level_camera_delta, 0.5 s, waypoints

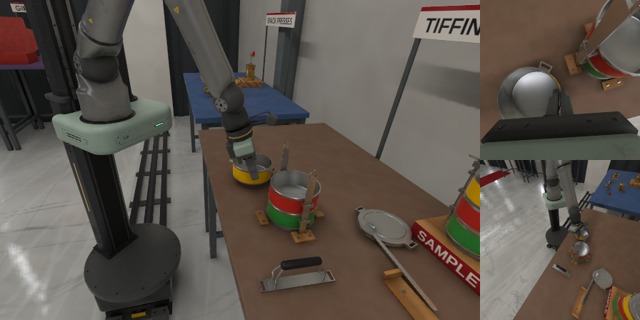R 53 376 600, 34 94 1, 3 0 -100, 4. Base. Camera 428, 2 48 87, 100 -4 0

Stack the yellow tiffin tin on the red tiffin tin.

R488339450501546500496 B500500500
